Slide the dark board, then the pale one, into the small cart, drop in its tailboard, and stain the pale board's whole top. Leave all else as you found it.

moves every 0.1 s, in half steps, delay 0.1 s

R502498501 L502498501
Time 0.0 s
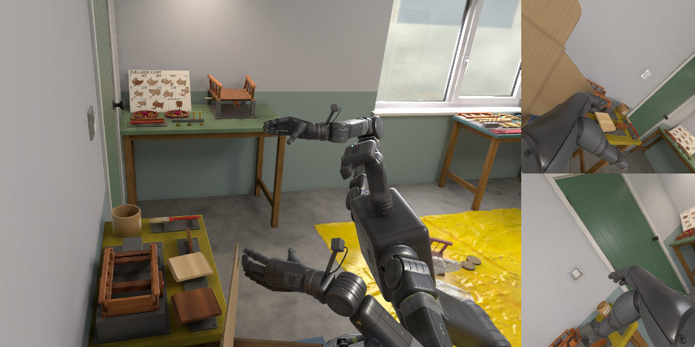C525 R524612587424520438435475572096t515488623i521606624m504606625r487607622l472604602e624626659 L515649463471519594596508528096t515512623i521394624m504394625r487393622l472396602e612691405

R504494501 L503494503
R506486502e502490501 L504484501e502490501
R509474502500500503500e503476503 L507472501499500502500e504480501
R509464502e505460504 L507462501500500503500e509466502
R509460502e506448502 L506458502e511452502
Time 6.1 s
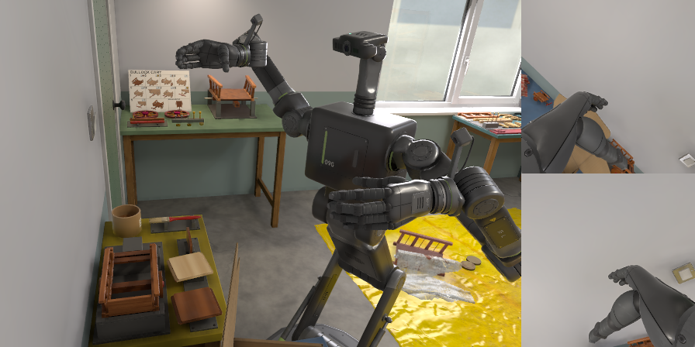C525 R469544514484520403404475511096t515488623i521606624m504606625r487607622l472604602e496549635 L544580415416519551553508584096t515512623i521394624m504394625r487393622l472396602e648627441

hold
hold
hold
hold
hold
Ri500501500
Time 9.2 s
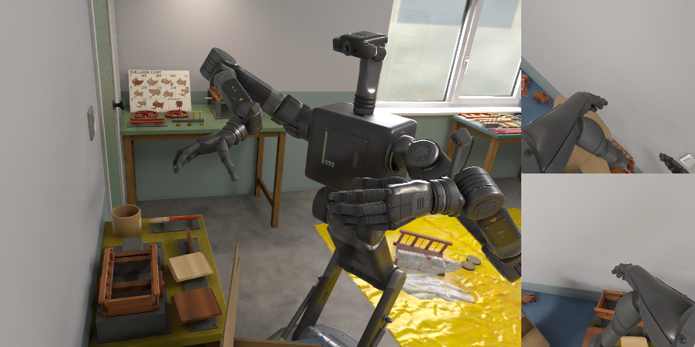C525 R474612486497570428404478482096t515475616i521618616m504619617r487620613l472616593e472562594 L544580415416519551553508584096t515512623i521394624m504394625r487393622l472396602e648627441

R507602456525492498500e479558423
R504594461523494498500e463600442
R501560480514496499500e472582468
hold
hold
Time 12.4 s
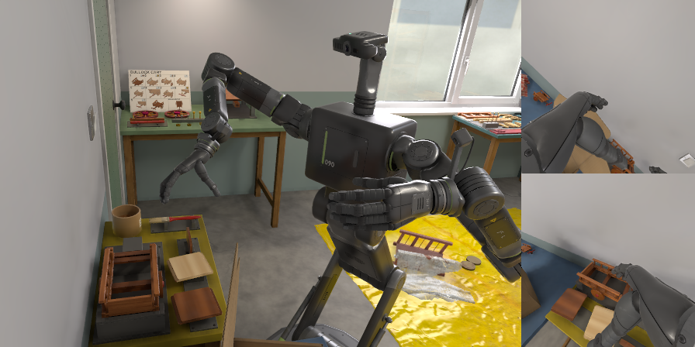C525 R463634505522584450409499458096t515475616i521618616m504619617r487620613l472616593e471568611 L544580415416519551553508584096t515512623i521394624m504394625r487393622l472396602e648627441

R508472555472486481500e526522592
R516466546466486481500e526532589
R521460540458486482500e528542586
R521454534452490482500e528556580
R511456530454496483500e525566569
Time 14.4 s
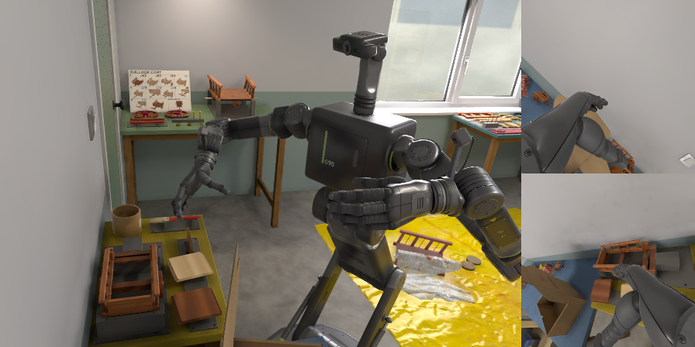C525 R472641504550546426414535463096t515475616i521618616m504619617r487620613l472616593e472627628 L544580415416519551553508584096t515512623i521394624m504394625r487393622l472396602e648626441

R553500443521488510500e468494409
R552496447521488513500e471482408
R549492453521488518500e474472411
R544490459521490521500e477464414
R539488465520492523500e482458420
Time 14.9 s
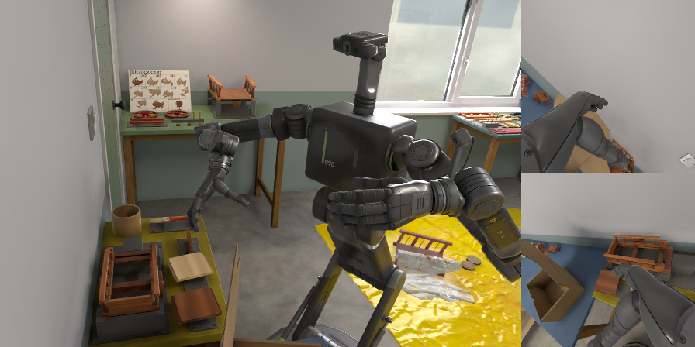C525 R485641490550564442414531460096t515475616i521618616m504619617r487620613l472616593e464625605 L544580415416519551553508584096t515512623i521394624m504394625r487393622l472396602e648626441

R533486471519494524500e488454423
R528486477517496526500e492450430
R523484480516498527500e496448435
R516482485515498529500e500446439
R512482489513500527500e503448444
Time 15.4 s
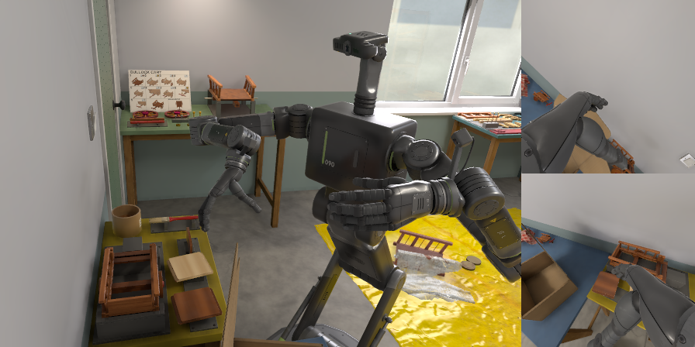C525 R492639483535582455410518461096t515475616i521618616m504619617r487620613l472616593e462613586 L544580414416519551553508584096t515512623i521394624m504394625r487393622l472396602e648626441

R509482492510502528500e505452451
R505480494509502526500e507452458
R503480497509502524500e509456463
R500482497507502519500e508458473
R500486500505502518500e508468475
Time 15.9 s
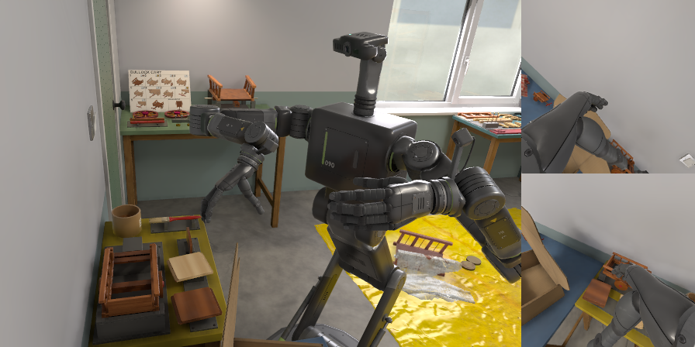C525 R493635481515591462407500463096t515475616i521618616m504619617r487620613l472616593e463601574 L544581414416519551553508584096t515512623i521394624m504394625r487393622l472396602e648627440

R499482502502502515500e507472482
R500490503504502511500e506482484
R499492502502502507500e505488488
R499494502502500504500e504490493
R500498503500500503500
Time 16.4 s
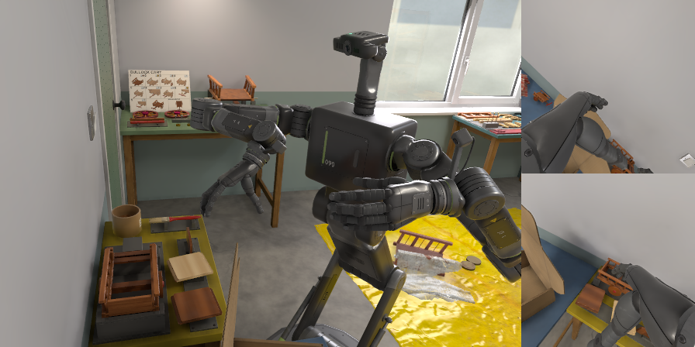C525 R492633481504593465407491465096t515475616i521618616m504619617r487620613l472616593e465594570 L544580414416519551553508584096t515512623i521394624m504394625r487393622l472396602e648626441

R500496503
hold
hold
R494510498
R488526489
R479546479
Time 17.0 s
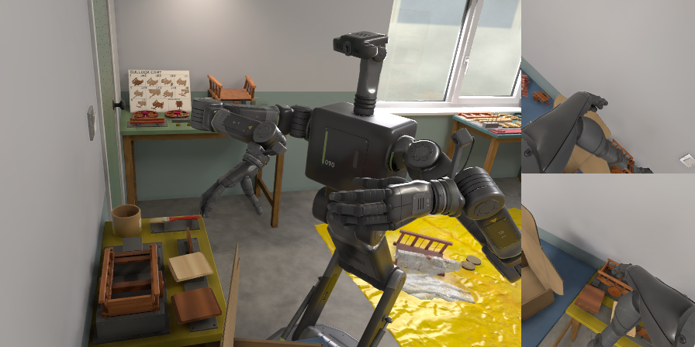C525 R491634480504594465407490464096t515475616i521618616m504619617r487620613l472616593e465594569 L544580415416519551553508584096t515512623i521394624m504394625r487393622l472396602e648627440

R471562469
R466574463e503538484
R465580461e506540481
R463580460e506544484
R462582461e509546481
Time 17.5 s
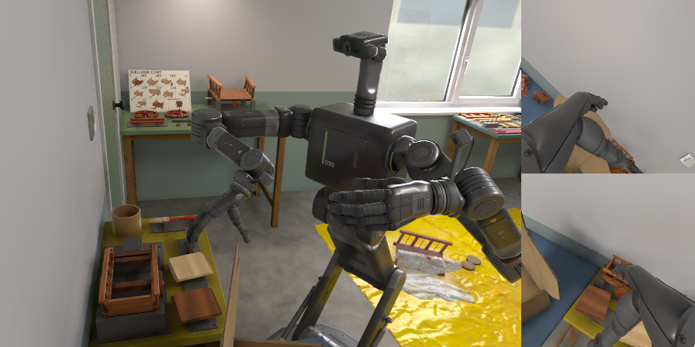C525 R484651471504594465407491464096t515475616i521618616m504619617r487620613l472616593e466603566 L544580414416519551553508584096t515512623i521394624m504394625r487393622l472396602e648627440

R465580470e509542484
R472572478e508538488
R481554489
R487538497
R493516502
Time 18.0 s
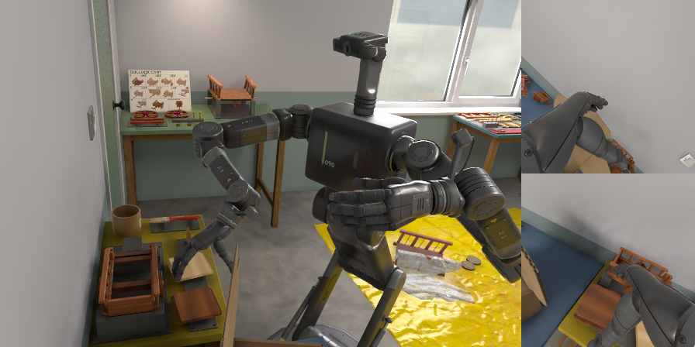C525 R476670464504594465407491464096t515475616i521618616m504619617r487620613l472616593e468613562 L544581414416519551553508584096t515512623i521394624m504394625r487393622l472396602e648627440

R497506503
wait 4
R500496503
hold
R502496501
hold
hold
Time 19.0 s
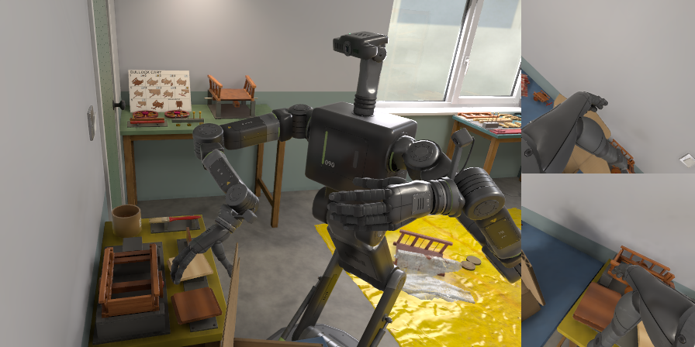C525 R476671464504594465407490464096t515475616i521618616m504619617r487620613l472616593e468615562 L544580414416519551553508584096t515512623i521394624m504394625r487393622l472396602e648627440

hold
R497500503504500501500t500494496i500506496m500505496r500505496l499504496
R497506503513500503500t500490491i500511490m500510491r500508494l498509490
R496512502523502507500t500490492i500510492m500510492r500508493l498508491
R496518499529504509500t500495495i500506495r500507494
R496520499534504513500t500498497m500503498
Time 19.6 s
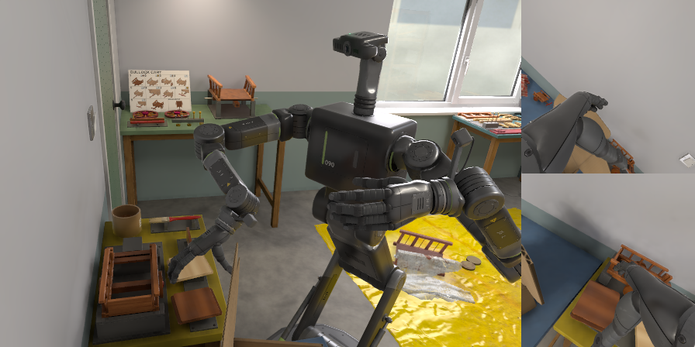C525 R475673464501596473407491464096t515466609i521628609m504628610r487627608l470624585e469614559 L544580415416519551553508584096t515512623i521394624m504394625r487393622l472396602e648627440

R494522500536504513500m500501499e532486443
R492522501536502513500
R493522499535502512500
R496530502529502509500
R497536503520502507500
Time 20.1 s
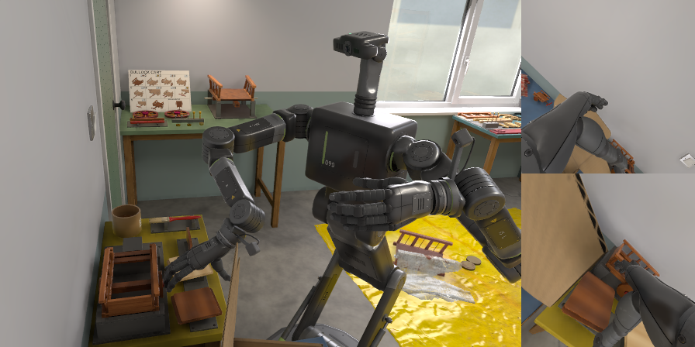C525 R473679464490599503407492464096t515464606i521630607m504631608r487631604l469625583e477612545 L544580414416519551553508584096t515512623i521394624m504394625r487393622l472396602e648627440

R497544503510502506500
R499548502
R500544503
R500532503
R503524503
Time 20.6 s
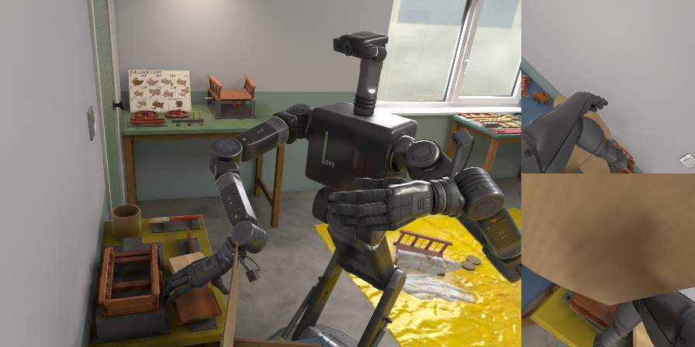C525 R473690464486598513407491464096t515464606i521630607m504631608r487631604l469625583e483619540 L544580414416519551553508584096t515512623i521394624m504394625r487393622l472396602e648626440

R510520504
R516510506e507502492
R519502509
R520496507
R519496509
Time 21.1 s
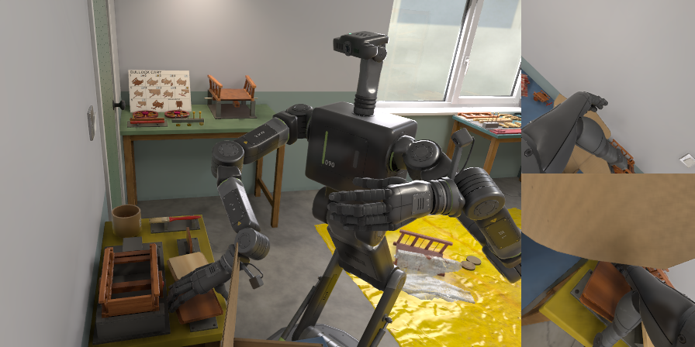C525 R475694465486598513407491464096t515464606i521630607m504631608r487631604l469625583e484620539 L544580414416519551553508584096t515512623i521394624m504394625r487393622l472396602e648626441

R509484505
R499470502498500499500t500503503i500496503m500497503r500497503l501497503
R492462501493500496500t500508508i500491508m500491507r500491507l502493508
R493462502485498492500t500509509i500497503m500498502r500493506l501496505
R493460502475498489500t500509506i500495503m500497501r500494504l501496504
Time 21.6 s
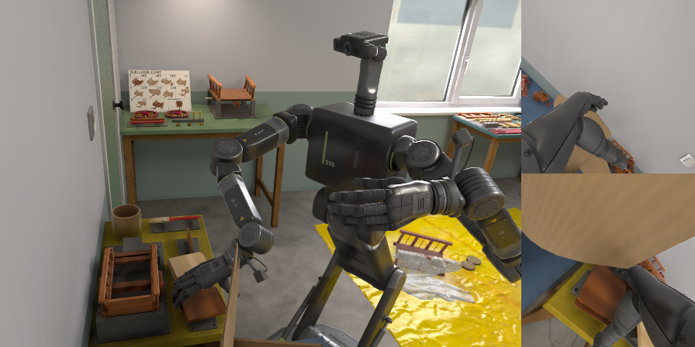C525 R477690465487599511407491465096t515466609i521626611m504627611r487628607l470622587e482618541 L544580414416519551553508584096t515512623i521394624m504394625r487393622l472396602e648626441

R492458501468498485500t500499500i500495503m500496503r500497502l500499501
R490456502465498483500t500500499m500495504r500496503l501497503e460484555
R490456502463496484500i500497503m500496504
R492458501465496485500t500502501m500497502
R492464501469498486500l500499501
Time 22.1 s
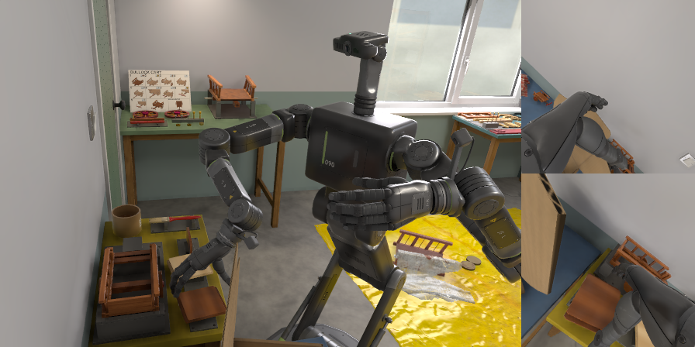C525 R475680464499599484407494464096t515472613i521619616m504621616r487620613l472617592e472615553 L544580415416519551553508584096t515512623i521394624m504394625r487393622l472396602e648626441

R494470500475500489500m500499501
R496478502482500493500t500502501
Rt500507503i500494502m500497501
Rt500501501i500499500m500499500
Rt500499500i500501499
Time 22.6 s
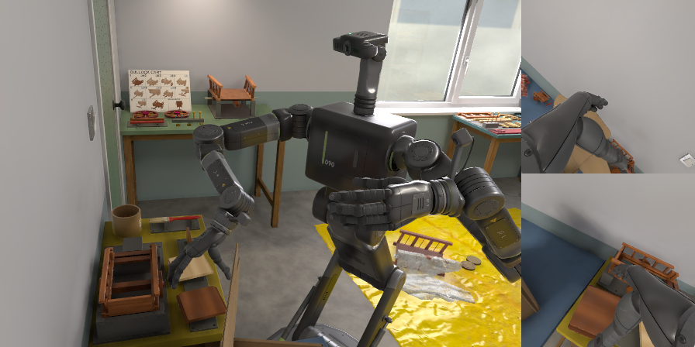C525 R474673463507594466407495465096t515476616i521617617m504619618r487619614l472616593e468615562 L544580415416519551553508584096t515512623i521394624m504394625r487393622l472396602e648626441

R500498503m500502500
Rm500501500
R500506503498498499500
R499520504
R498542506500496500500e503516500
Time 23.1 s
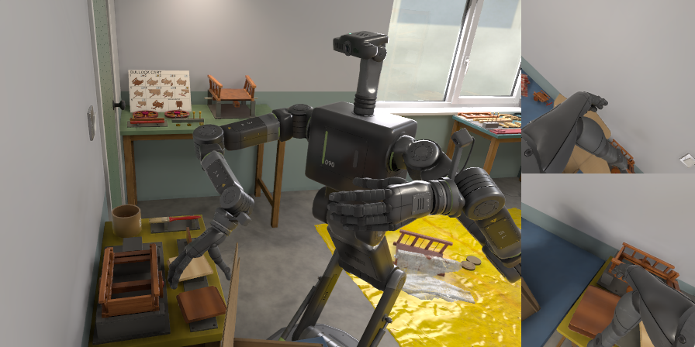C525 R474674463508594466407495464096t515475616i521618616m504619618r487619614l472616593e468616562 L544580414416519551553508584096t515512623i521394624m504394625r487393622l472396602e648626441

R499560504500496500500
R499564504500496500500
R499558504
R500542503t500502501i500501499r500498502l500498502
R502530501t500506503i500498501m500498501
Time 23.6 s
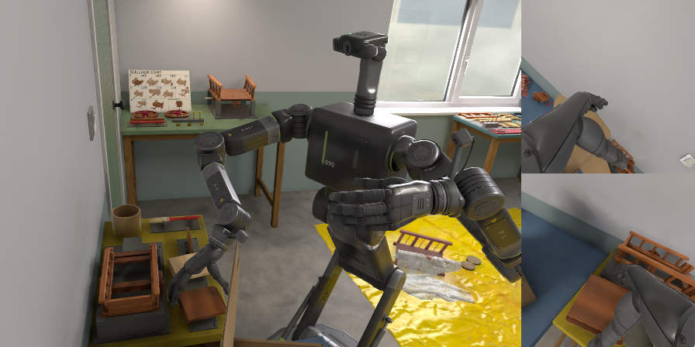C525 R474688463509594467408495461096t515475616i521618616m504619618r487619614l472616593e470623562 L544580414416519551553508584096t515512623i521394624m504394625r487393622l472396602e648626441

R502518501t500501501i500499501
R500506503t500503501i500500501m500499500
Rt500509503i500496502m500497501
Rt500499500i500499501m500499501
Rt500501500i500498501
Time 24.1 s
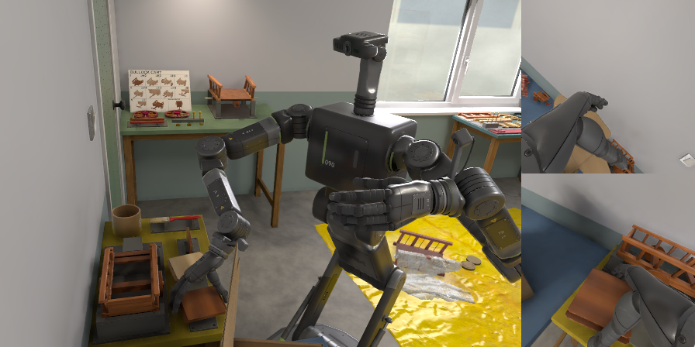C525 R474692463509594467408495461096t515481618i521617617m504617618r488617616l472614595e471626562 L544580414416519551553508584096t515512623i521394624m504394625r487393622l472396602e648626441

Rt500506502i500496502m500498501
Rt500499500i500498502m500498502r500497502l500497502
Rt500498499i500501500m500500501
Rt500502501i500498501m500499501
Rt500513504i500493503m500496501
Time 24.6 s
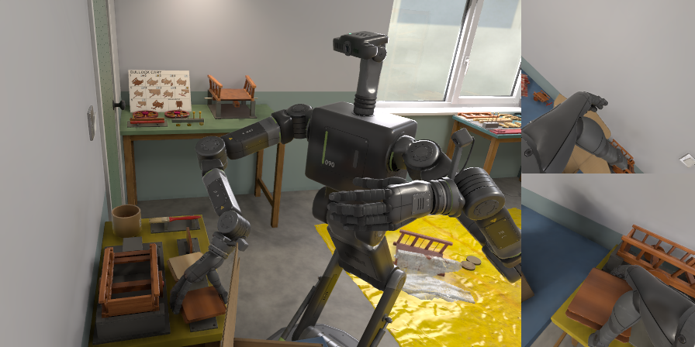C525 R474692463509594467408495461096t515482619i521614619m504615621r488615617l472612597e471626562 L544580414416519551553508584096t515512623i521394624m504394625r487393622l472396602e648626441

Rt500498500i500497502m500497502r500498501l500498502
R500496503t500496498i501500500m500499500r500495503l500495504
Rt500502500i500496501m500499500
Rt500514504i500491503m500495501r500499500l501500500
Rt500515504r500496502l500497502
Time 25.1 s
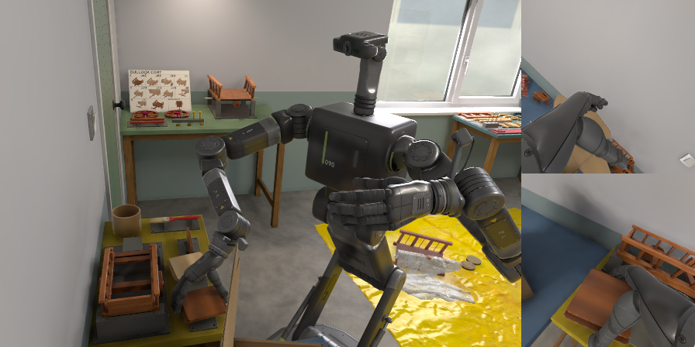C525 R474692463509594467408495461096t515483619i521611621m504612621r488611620l472608600e471626562 L544580414416519551553508584096t515512623i521394624m504394625r487393622l472396602e648626441

Rt500514504i500492503r500496501
R500496503i499491503m500498501l500495503
Ri499490503m500498501r500495501
Rt498513503r500497501l501497502
Ri500490503r500498501l501499501
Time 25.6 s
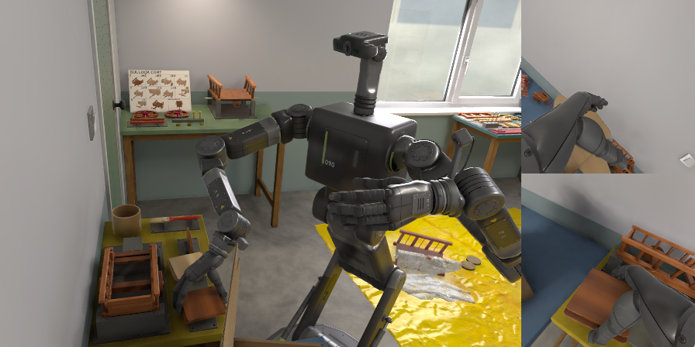C525 R474692463509594467408495461096t517487622i521610621m504607623r487609620l471607600e470625562 L544580414416519551553508584096t515512623i521394624m504394625r487393622l472396602e648627441

Rt496513502l501498501
R500496503l501496503
hold
Rt495511502i500489504r501496501l501497502
hold
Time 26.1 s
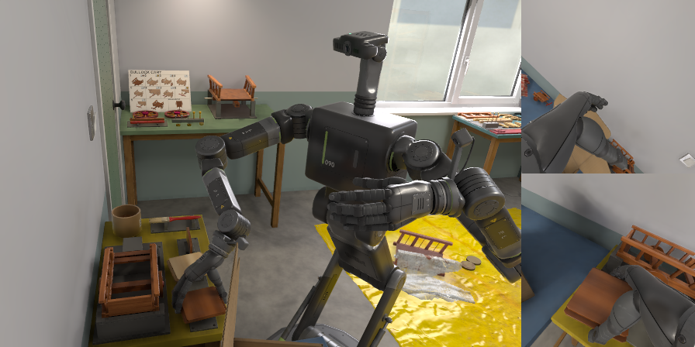C525 R474692463509594467408495461096t517488622i521611621m504608623r487610620l471608600e470625562 L544580414416519551553508584096t515512623i521394624m504394625r487393622l472396602e648627441

Rl502496502
hold
hold
R500490503t495511502l501497502
R500480503e496484499
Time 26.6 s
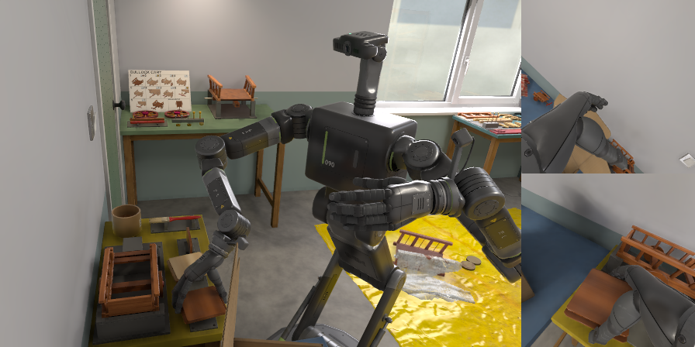C525 R474692463509594467408495461096t516487622i521611621m504608623r488609620l472608600e470625562 L544580414416519551553508584096t515512623i521394624m504394625r487393622l472396602e648626441

R499462504500502500500e493472499
R498444509
R497420519500506500500l501495503
R492404533500508500500
R484418563500508500500e474454554
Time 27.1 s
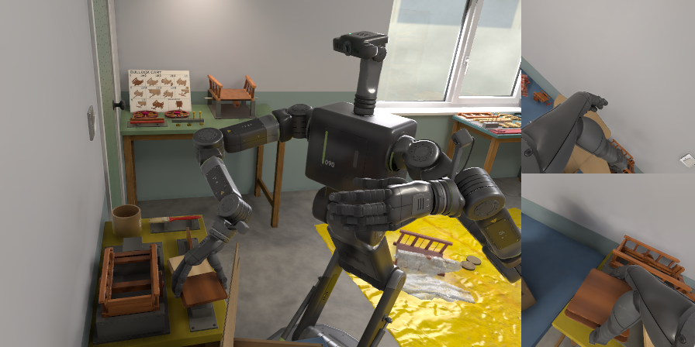C525 R474678466508594466407495464096t514487622i521611621m504608623r488609620l471608600e468619564 L544580414416519551553508584096t515512623i521394624m504394625r487393622l472396602e648626441

R475446592500506500500e471464581
R471470613500506500500e474474600
R470484617500506500500
R471488618500506500500
R471490615501506498500
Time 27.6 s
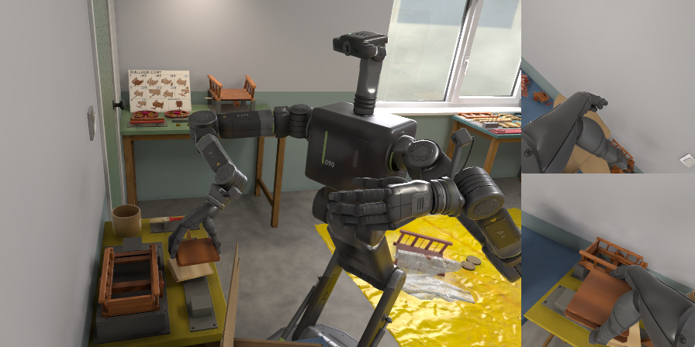C525 R467668490505594466405494470096t514487622i521611621m504608623r488609620l471608600e462611585 L544580415416519551553508584096t515512623i521394624m504394625r487393622l472396602e648626441

R465492613501506498500e505486619
R456494608500506500500t497511502e513482615
R435498592500504500500
R416504572500504500500
R398510544
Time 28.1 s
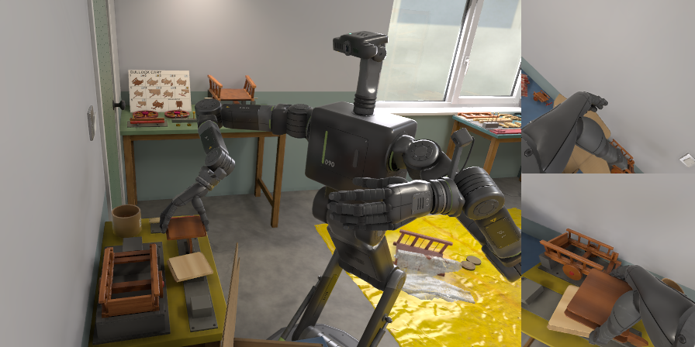C525 R454666516504594465403495474096t514487622i521611621m504607623r488609620l471608600e463608614 L544580415416519551553508584096t515512623i521394624m504394625r487393622l472396602e648627441

R388516519
R382516501
R385518495e491496474
R393528494
R412536495
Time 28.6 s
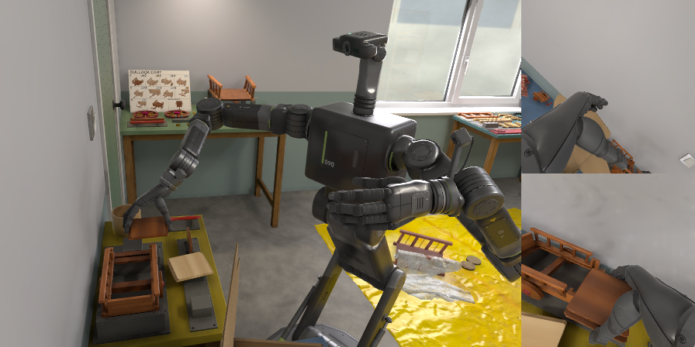C525 R425671518504594465403495475096t514487622i521611621m504608623r488609620l471608600e464608618 L544580415416519551553508584096t515512623i521394624m504394625r487393622l472396602e648627441

R446542498t498510501i500489503r500496502
R480540499
R498524499
R503508500t496508501r500493502
hold
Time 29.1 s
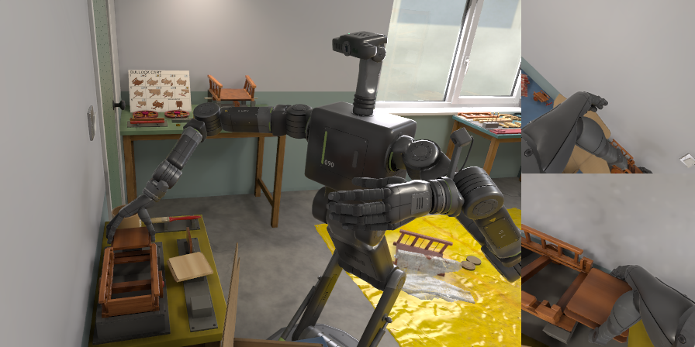C525 R415680518504594465403495475096t516488622i521611621m504607623r487610620l471607600e463611612 L544580415416519551553508584096t515512623i521394624m504394625r487393622l472396602e648627440

hold
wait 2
Rt495509502r500496501
hold
R503498500
hold
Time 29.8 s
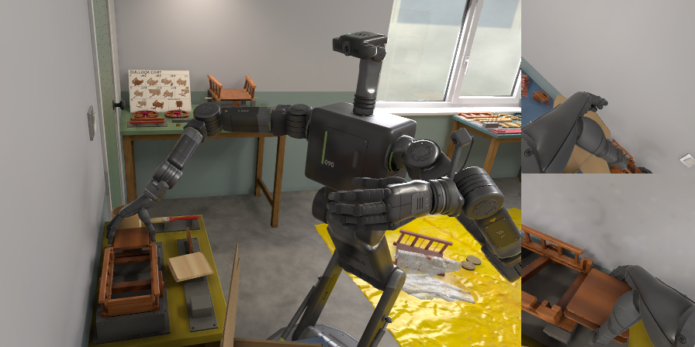C525 R416680518504594465403495475096t515486621i521610621m504607624r487608621l471607601e463611611 L544580415416519551553508584096t515512623i521394624m504394625r487393622l472396602e648627440

hold
hold
R502504504503500503500
R502512504508500507500
R503520503
R501520498503500505500
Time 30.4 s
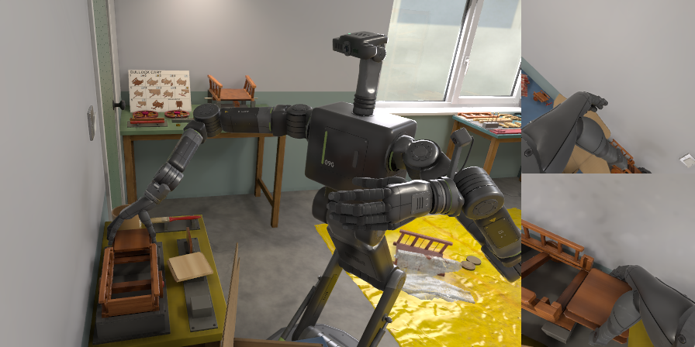C525 R416682518501595468403493475096t515486621i521610621m504607624r487608620l471607601e463612611 L544580415416519551553508584096t515512623i521394624m504394625r487393622l472396602e648627440

R502516494
R505508488
R506502484
R506500481
R506500481
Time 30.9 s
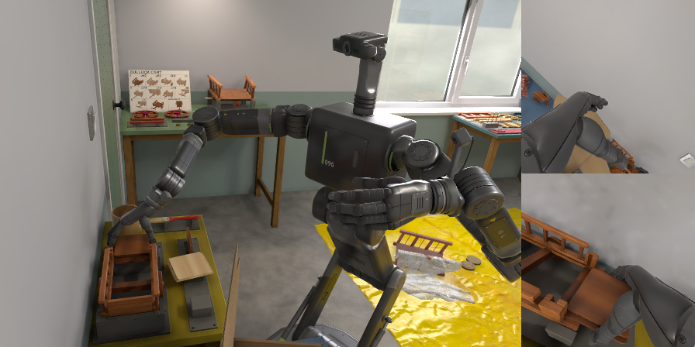C525 R416685515500595469404492475096t515486621i521610621m504607624r487608620l471607601e463614608 L544580415416519551553508584096t515512623i521394624m504394625r487393622l472396602e648627440

R505500483
R504500490
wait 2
Rt498505501i500495502m501500500r501498501l501498501
Rt499500500i500499500m500499500r500500501l499500500
Rt500499499i500501499m500501499r500501499l500501499
Rt500498499i500501499m500502499r500501499l500502499
